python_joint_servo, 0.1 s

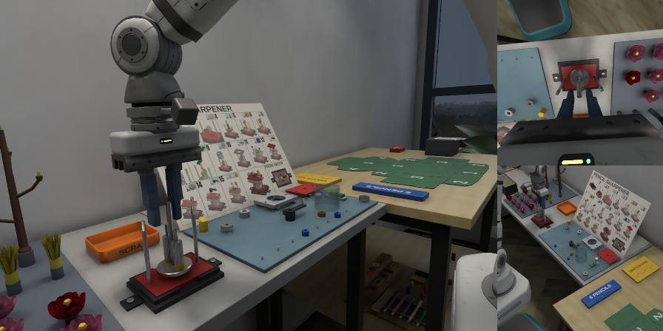R joints -24 22 105 0 53 34, 520 204 103, 1 0 -100, 18 98 0, 23. Torso joints 390. Camera 184 458 245, 57 -80 -19, -82 -58 -5
arm.servo_j([-0.418, 0.378, 1.835, -0.004, 0.924, 0.597])
arm.gripper.move(0.023)
torso.move(0.390)

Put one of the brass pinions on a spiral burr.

arm.servo_j([-0.388, 0.312, 1.810, -0.002, 1.014, 0.565])
arm.gripper.move(0.030)
